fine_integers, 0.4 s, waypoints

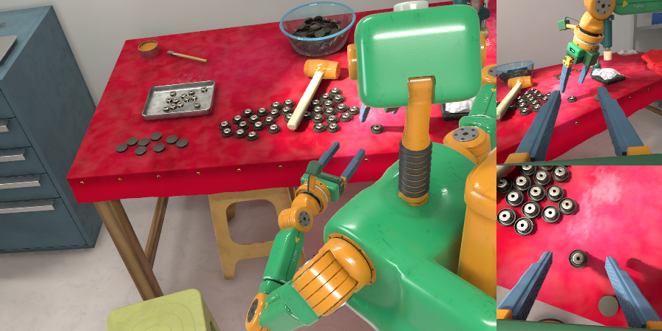R 432 -388 64, 43 -25 -87, -49 -87 0, 72. L 349 -180 128, 25 -97 -1, -97 -25 -1, 50. Camera -294 502 960, 63 -41 -66, -65 -74 -16
43209,-38835,6365,28168,-7420,7504,7230,34900,-17970,12801,14002,-10929,13925,5006

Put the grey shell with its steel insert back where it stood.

41431,-37817,10409,28162,-7428,7475,8000,34924,-17972,12788,14014,-10932,13938,5006
